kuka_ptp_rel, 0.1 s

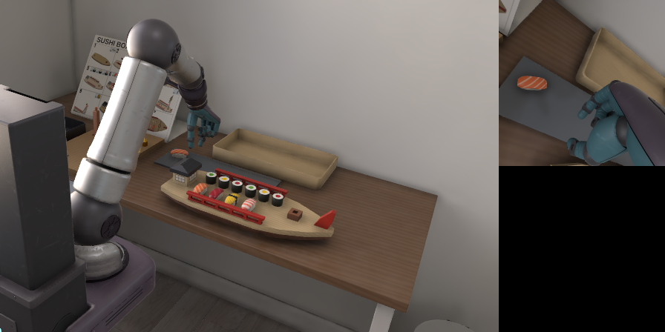R joints 6 29 24 89 -27 43 34, 595 100 102, -21 1 -98, 97 -8 -21, 18, tips 15 24 124, 16 70 126, 6 43 74, -10 40 66, -22 39 59. Torso joints 504. Base. Camera -534 -589 721, 81 37 -46, 46 -88 10

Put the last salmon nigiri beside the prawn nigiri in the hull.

PTP_REL {A1 -0.26, A2 1.92, A3 1.31, A4 -1.99, A5 -0.05, A6 0.02, A7 -3.47}
GRIP(18.0)
